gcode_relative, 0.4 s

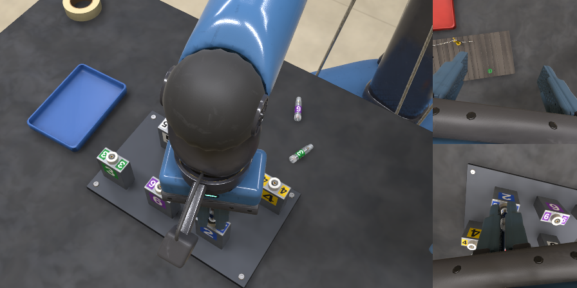R 671 28 84, -1 0 -100, 56 -83 0, 9. L 556 282 139, 51 -3 -86, -12 -99 -4, 94. Camera 823 169 595, -37 -34 -86, -69 73 1

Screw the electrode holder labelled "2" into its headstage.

T1 G91 G1 X0.0 Y0.0 Z0.0 A-0.1 B0.0 C0.2 S17.1
T2 G91 G1 X0.0 Y-0.1 Z0.0
